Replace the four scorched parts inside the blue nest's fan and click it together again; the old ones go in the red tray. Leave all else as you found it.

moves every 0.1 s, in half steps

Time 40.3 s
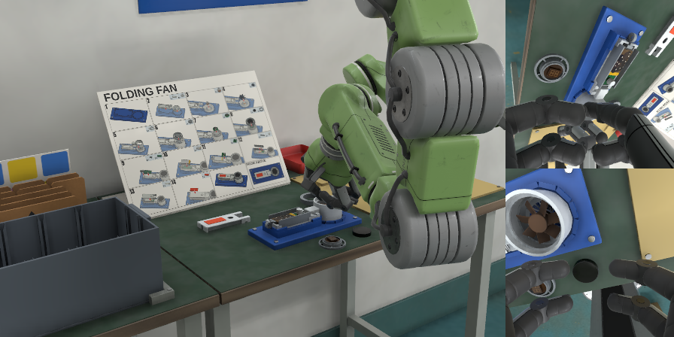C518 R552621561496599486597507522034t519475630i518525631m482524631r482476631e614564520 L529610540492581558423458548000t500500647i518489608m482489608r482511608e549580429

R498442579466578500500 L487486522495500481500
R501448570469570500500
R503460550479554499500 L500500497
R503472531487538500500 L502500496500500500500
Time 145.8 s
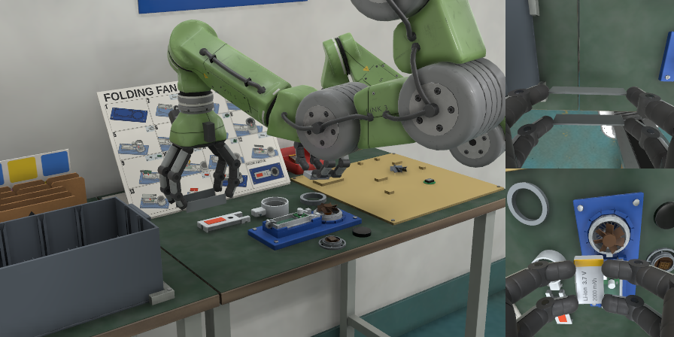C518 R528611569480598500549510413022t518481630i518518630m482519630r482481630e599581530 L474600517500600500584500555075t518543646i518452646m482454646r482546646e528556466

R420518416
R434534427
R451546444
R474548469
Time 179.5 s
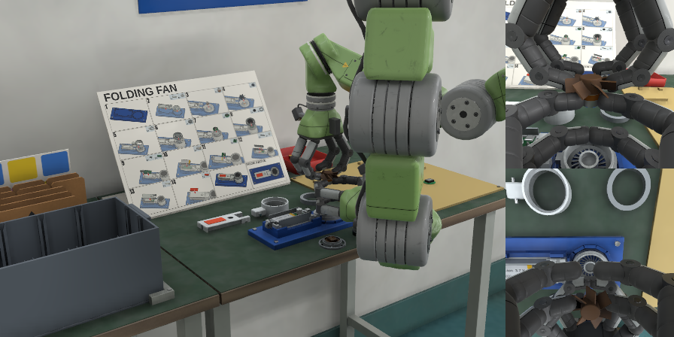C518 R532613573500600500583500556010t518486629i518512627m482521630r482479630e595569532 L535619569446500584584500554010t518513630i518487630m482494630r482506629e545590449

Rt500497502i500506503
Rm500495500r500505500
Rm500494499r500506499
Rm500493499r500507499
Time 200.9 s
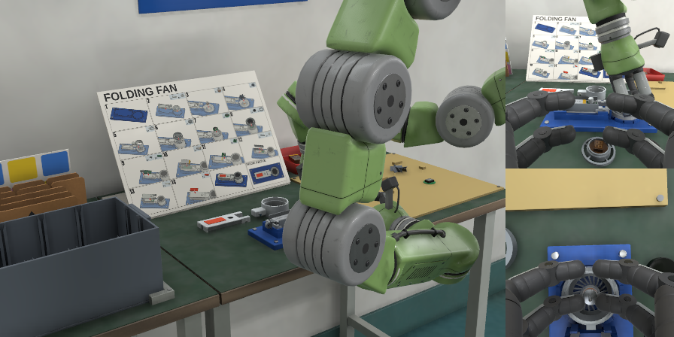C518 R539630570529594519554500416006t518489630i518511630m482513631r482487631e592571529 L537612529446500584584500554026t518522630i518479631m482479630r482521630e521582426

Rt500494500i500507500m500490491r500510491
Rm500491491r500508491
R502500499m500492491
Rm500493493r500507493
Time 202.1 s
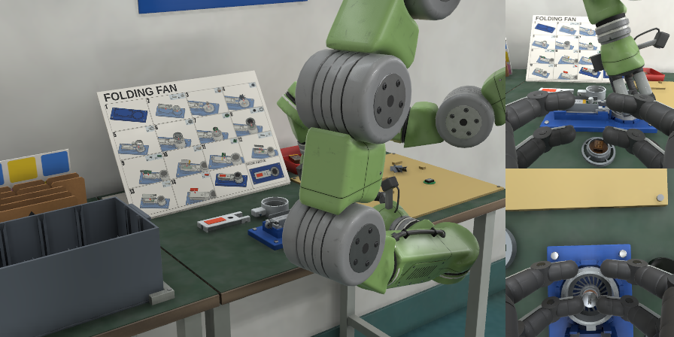C518 R539630570529594519554500416019t518483630i518517631m482513628r482486628e592572529 L537612529446500584584500554026t518522630i518479631m482479630r482521630e521582426

Rm500499501
Rm500500501r500500501
Rm500501501
Rr500499501
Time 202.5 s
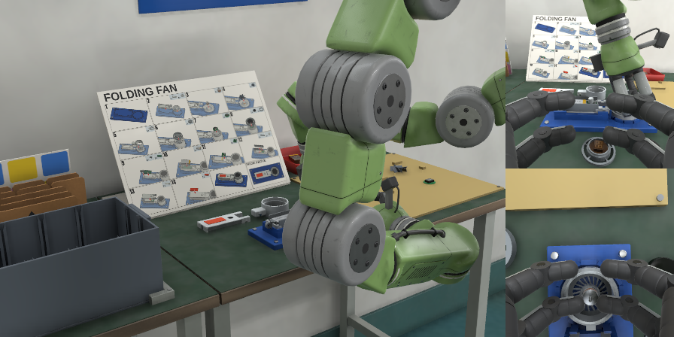C518 R539630570529594519554500416019t518483630i518517631m482514629r482487629e592572529 L537612529446500584584500554026t518522630i518479631m482479630r482521630e521582426

Rm500503501r500497501
Rm500503501r500496501
R502488499t500498500i500502500m500505501r500495501 L499498498499498493500
R502470499m500505501 L492494496502494480500
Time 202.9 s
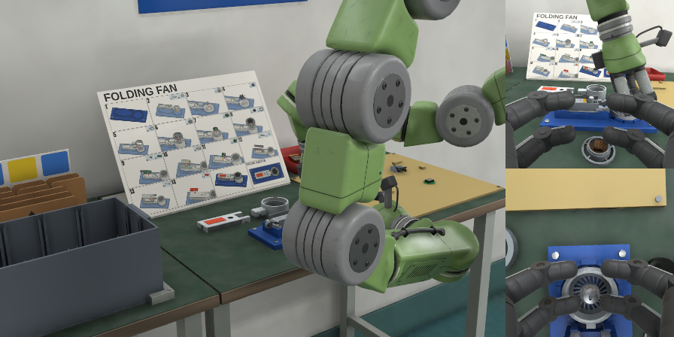C518 R539628570529594519554500416020t518482630i518518631m482518630r482482630e592571529 L537612529445502583583497555026t518522630i518479631m482479630r482521630e521582426

R510450512498498501500 L482488494502486462500
R525438534498496504500m500501500 L471486490504480442500
R544448559495494507500 L464482488506472430500
R561472582492492509500 L461480488510464424500
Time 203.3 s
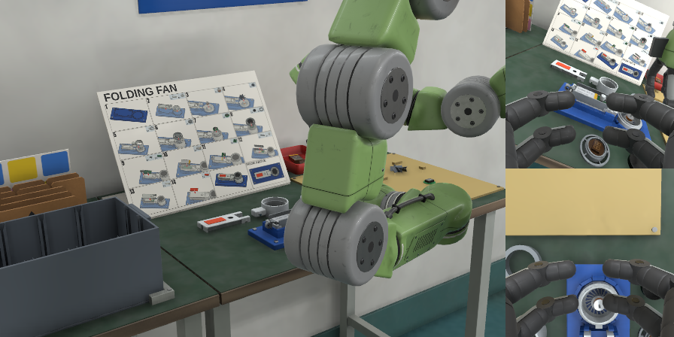C518 R545618579524596517557500418023t518481630i518519631m482520631r482481630e595567530 L530610527438525574564462567026t518522630i518479631m482479630r482521630e522580422

R571490597491490511500 L460480489510460424500
R573496603492488512500 L460480489510456424500
R571496604492488512500 L457480489512452427500
R570496603493488511500 L458480491513446432500
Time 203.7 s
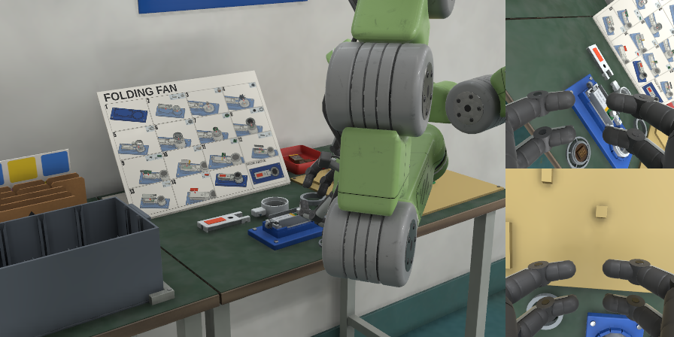C518 R560617601514598511564499423023t518481630i518519631m482520631r482481630e600567535 L521607524438554556511435575026t518522630i518479631m482479630r482521630e531579417

R570496603493488511500 L452484498506444435500
R572496602491488511500 L442486515495452434500
R573496603491490511500 L427488537479464434500
R571496604491490511500 L413492562462482435500
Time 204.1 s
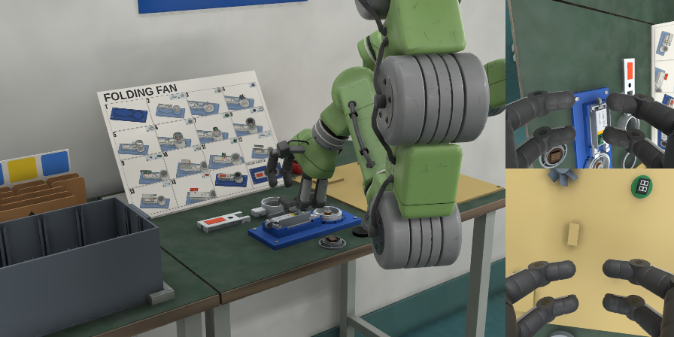C518 R574616622506600505570499428023t518481630i518519631m482520631r482481630e601565547 L508606528456584533458449575026t518521630i518479631m482479630r482521630e547583433

R568502600492490509500 L410494573454496439500
R560510591494490508500 L416492568460502445500
R554520580497492505500 L428494555466500453500
R550536570500496503500 L447496539473500465500
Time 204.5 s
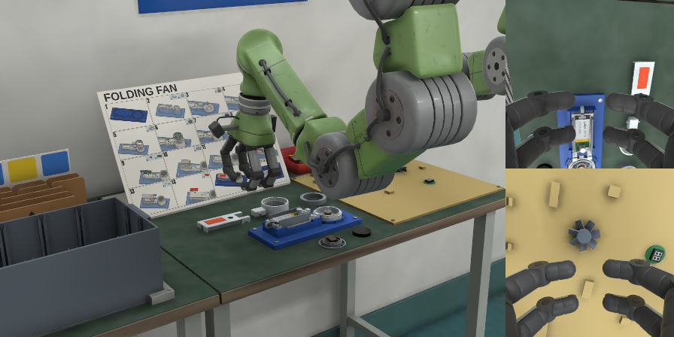C518 R587620641500600499574499433023t518481630i518519631m482520631r482481630e604560564 L492605542491599506446490584026t518521630i518479631m482479630r482521630e534574472

R546548561 L464498525481500474500
R534544544 L483500511490500488500
R522530529
R510516512
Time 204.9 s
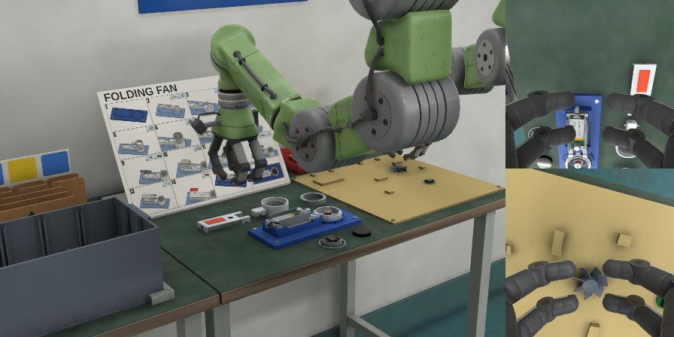C518 R593629650500600499574500433023t518481630i518519631m482520631r482481630e606559574 L489605545500600500446500584026t518521630i518479631m482479630r482521630e526566481

hold
hold
hold
hold
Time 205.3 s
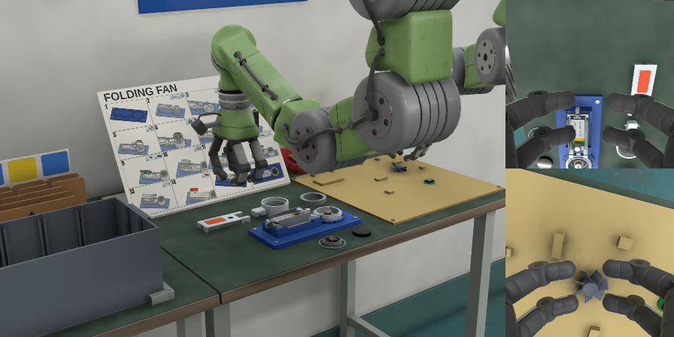C518 R593629650500600500574500433023t518481630i518519631m482520631r482481630e606559574 L489605544499600500446500584026t518521630i518479631m482479630r482521630e527567481

hold
Lt501502503i500497503m500497503r500503503
Lt501514512i500485512m500485512r500515512
Lt500531517i500466517m500466517r500534517
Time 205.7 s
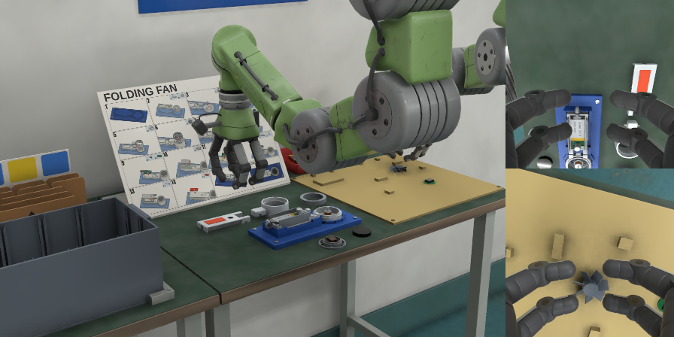C518 R593629650500600500574500433023t518481630i518519631m482520631r482481630e606559574 L489605545499600500446500584043t519530639i518471639m482471638r482529638e527567481

Lt500540513i500457512m500456513r500544513
Lt500535505i500463504m500462505r500538505
Lt500523499i500478499m500478499
Lm500491498r500509498
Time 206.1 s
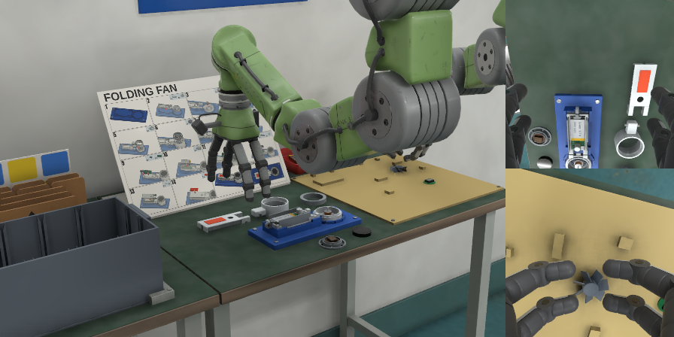C518 R593629650500600500574500433023t518481630i518519631m482520631r482481630e606559574 L489605545499600500446500584126t519571647i518428647m482428647r482573647e527567481

Lt500505499
Rt500501500i500499500 Li500499500
R499500498500488500500t500502499i500497499m500497499r500502499 Lr500501500
R494504499500470500500t500505498i500492497m500492497r500507497
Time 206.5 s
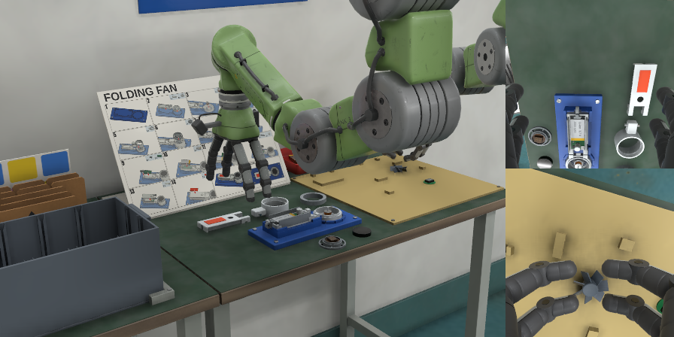C518 R593629651500600500576500435021t518481630i518519630m482519630r482481630e606559574 L489605544499600500446500584126t519574647i518426647m482426647r482574646e527567481

R493508501500456500500t500502499i500497499m500497499r500503499
R491512502500448500500t500499501i500502501m500501501r500499501
R493516501500454500500i500504502
R496520498500468500500
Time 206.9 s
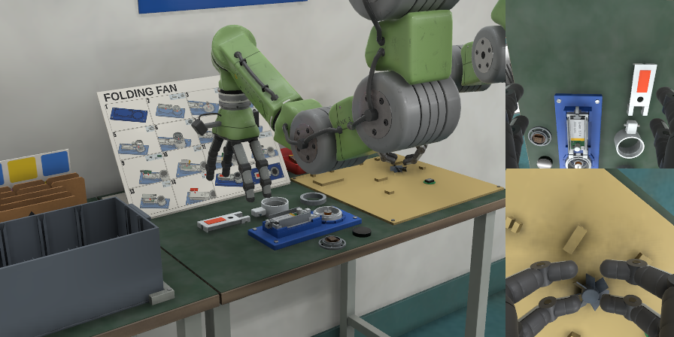C518 R592633651500600499594499466019t518482630i518517630m482517630r482483630e605558576 L489605545499600500446500584126t519574647i518426647m482426646r482574647e527567481

R499514498501484502500
hold
hold
Rt500505500i500497500m500497501r500503501
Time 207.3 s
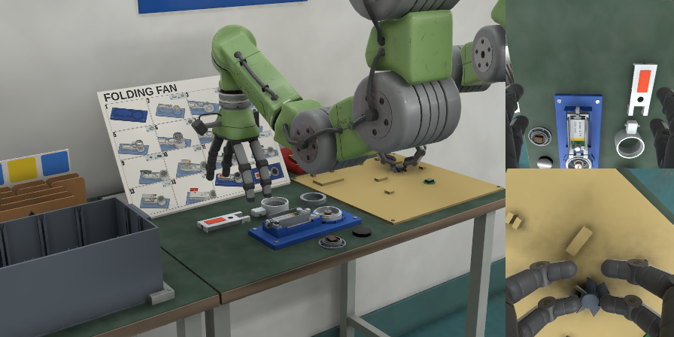C518 R591634651500600500596500471020t518482631i518518631m482517630r482482630e605559576 L489605544499600500446500584126t519574647i518426647m482426646r482574647e527567481

Rt500506500i500495500m500496501r500504501
Ri500495500m500496501
Rt500500499i500498499m500499499r500501499
Rt500501499i500497498m500496498r500503498
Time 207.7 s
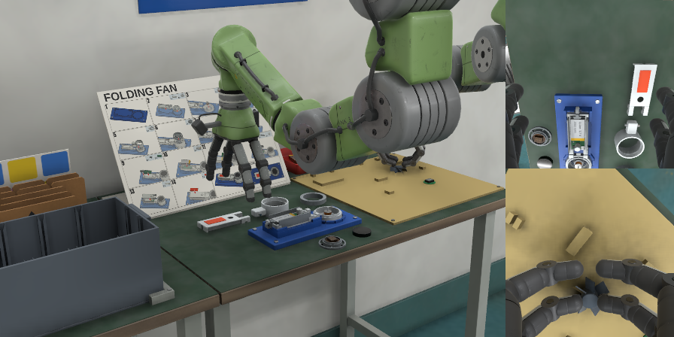C518 R591634651500600500596500471010t518487630i518513630m482514630r482485630e605558576 L489605544499600500446500584126t519574647i518426647m482426646r482574647e527567481

Rt500503497i500494496m500493496r500507496
R499500496
hold
Rt500501500
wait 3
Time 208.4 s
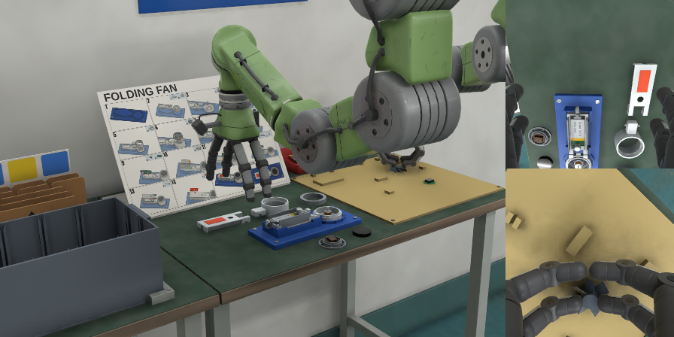C518 R591634651500600500596500470001t518490628i518508627m482514630r482485630e605559576 L489605544499600500446500584126t519574647i518426647m482426646r482574647e527567481

R500478497 Lt500496500i500504500m500504500r500496500
R497458490t500499500i500501500 Lt500491500i500509500m500509500r500491500
R479448460502502499500m500494497r500506497 Lt500488500i500511500m500512500r500488500
R459458422500506500500i500501501 Lt500490500i500510500m500511500r500489500
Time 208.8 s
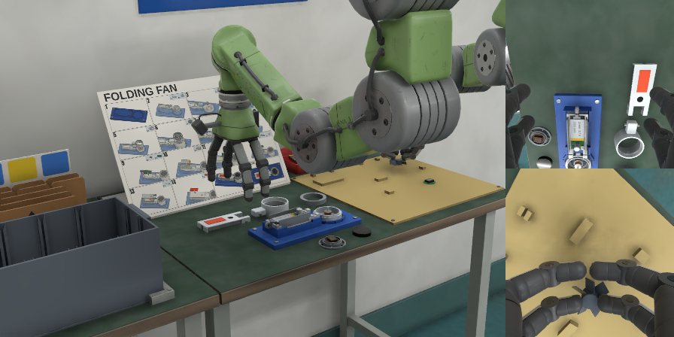C518 R590628649500600500595500470002t518490628i518508627m482514630r482485630e605559572 L489605545499600500446500584115t519566647i518435647m482435647r482565647e527567481

R444470396500508500500i500501501 Lt500492500i500510500m500511500r500489500
R438482385499508498500e491520411 Lt500494500i500510500m500511500r500489500e498502501
R435490382497508500500 Lt500495500i500510500m500511500r500489500
R434490383498508501500 Lt500494500i500510500m500511500r500489500
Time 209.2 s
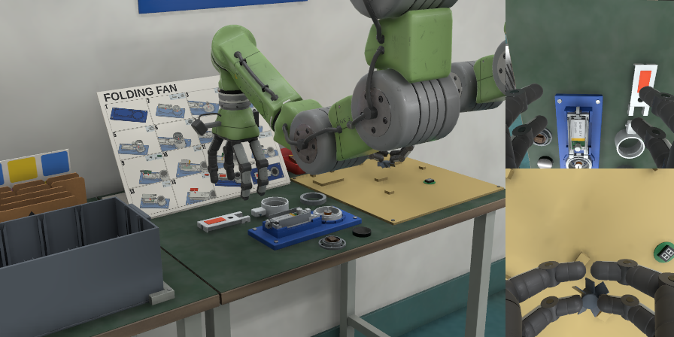C518 R577623626500600501594500465003t518490628i518509628m482514630r482485630e603564553 L489605544499600500446500584094t519556647i518447647m482448647r482552647e527567481

R437492384498508501500 Lt500493500i500510500m500511500r500489500
R435490382497510500500m500495498 L500498497t500492500i500510500m500511500r500489500
R435490382497510500500 Lt500492500i500510500m500505500r500496500e497490500
R435490382497508500500r500505498 Lt500492500i500504500m500504500r500496500
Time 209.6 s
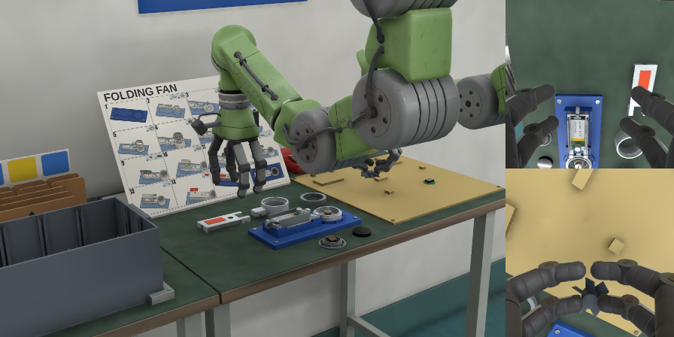C518 R564621603500600501591500459003t518490628i518509628m482515630r482485630e604567537 L489605544499600500446500584073t518547647i518458647m482460647r482541647e527567481

R432494385498508501500 Lt500492500i500504500
R426500390498508501500 Lt500501499i500504499m500505499r500495499
R419510406 Lt500497499i500511498m500511498r500489498
R418520423 Lt500497500i500501500m500501500r500499500
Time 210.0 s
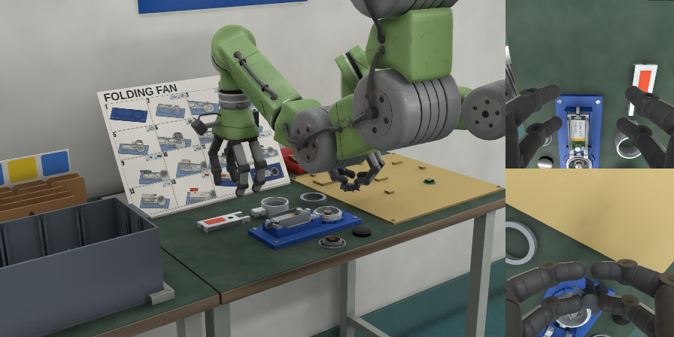C518 R549621581500600501589500455003t518490628i518509628m482514630r482485630e605569529 L489605544499600500446500584062t518543646i518464646m482465646r482535646e527566481

R431520445 Lt500494500i500503500m500503500r500497500
R449516464 Lt500498500i500495501m500495501r500505501
R473508481
hold
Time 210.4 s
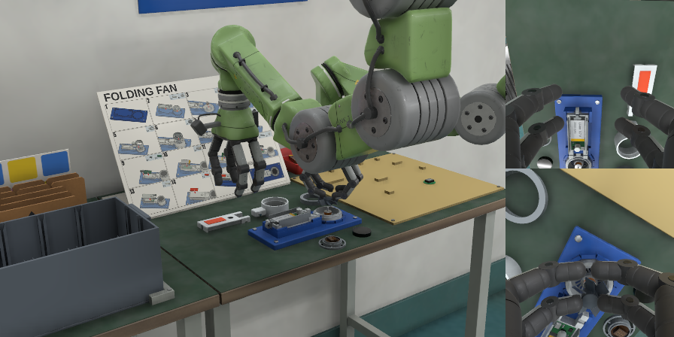C518 R538625573501600500589500455003t518490628i518509628m482514630r482485630e601571529 L489605544499600500446500584058t518538646i518464647m482464646r482536647e527566481

Lm500498500
R502498499
hold
hold
R501500502
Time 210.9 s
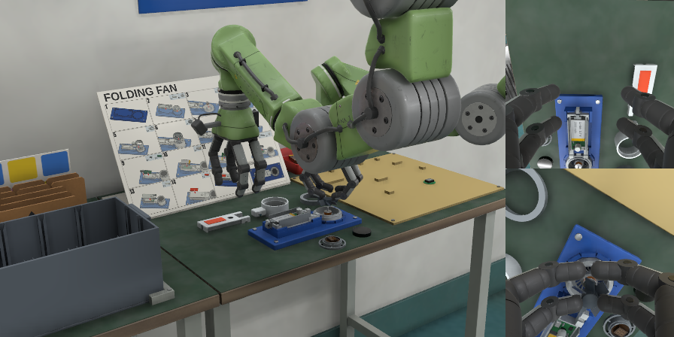C518 R538625572500600500589500455003t518490628i518509628m482514630r482485630e601571529 L489605544499600500446500584060t518538646i518462647m482462647r482538647e527566481

R503502503
R503504503
R503504500
R502502499
